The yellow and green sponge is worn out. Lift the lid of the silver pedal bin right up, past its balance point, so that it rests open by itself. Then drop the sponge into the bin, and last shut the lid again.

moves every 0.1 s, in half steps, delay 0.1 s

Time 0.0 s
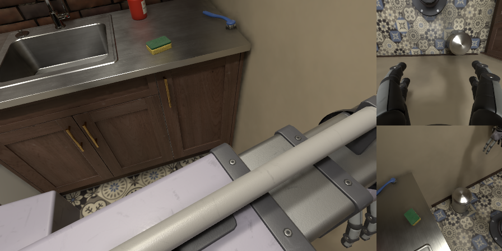C549 R564607288500600500473500596126t518426647i518574647m482574647r482426647e542546277

hold
R492500510497508497500t500506500i500494500m500494500r500506500
R480500526492522494500t500512500i500489500m500489500r500511500
R461498543487538489500t500511500i500489500m500489500r500511500
R450496556485550481500t500509499i500490499m500490499r500511499
R443492562485556475500t500506500i500489500m500489500r500511500
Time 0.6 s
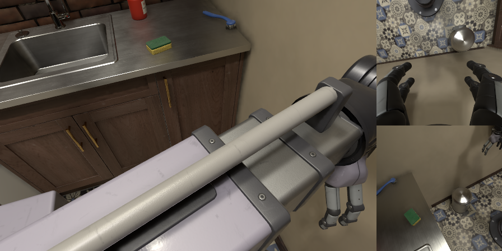C549 R558607296507599491497509600106t518439647i518561647m482561647r482439647e533546288

R440490565490558469500t500505500i500490500m500490500r500510500
R439488561496558468500t500505500i500495500m500495500r500505500
R438486559500558465500t500506500i500497500m500497500r500503500
R440482556505556462500t500506501i500485500m500485500r500515500
R441480554511552460500t500498500i500499500m500499500r500501500
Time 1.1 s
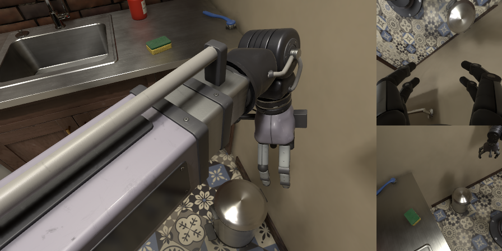C549 R543603312528593478549506587085t518448647i518549647m482549647r482451647e509546306

R439478552515550459500t500500499i500499500m500499500r500500499
R437476553520548458500t500501500i500506500m500506500r500493500
R436474551525546459500t500503500
R435474547529542460500r500498500
R435472545533540461500
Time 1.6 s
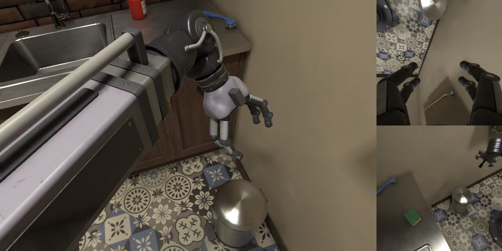C549 R528596325552582477576469558085t518449647i518550647m482550647r482449647e485546317

R435470543537536460500
R433468544544536460500
R432466542547532464500
R435468537546528468500
R442470531543522473500
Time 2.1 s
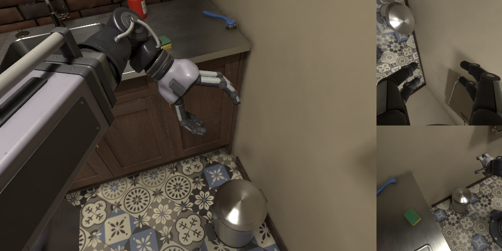C549 R511588337572568486569430516085t518449647i518550647m482550647r482449647e461546321

R454476524536516481500
R467484517526512487500
R480490509516508492500
hold
hold
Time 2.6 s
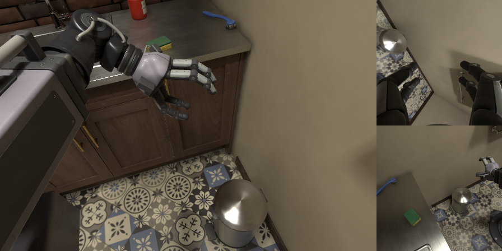C549 R504583341579561492561421494085t518449647i518550647m482550647r482449647e452546321

hold
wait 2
R500504500
R500510500e500510500
R500518500e500518500
R500524500e500524500
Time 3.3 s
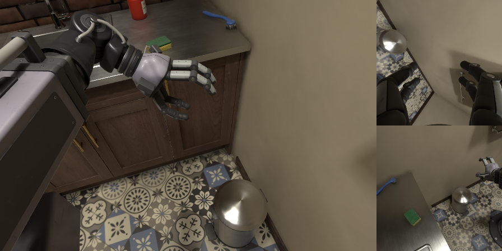C549 R504584341579561492561421494085t518449647i518550647m482550647r482449647e452547321

R500532500e500532500
R500538500e500538500
R500544502e502542500
R500550502e502544500
R500556500e504546499
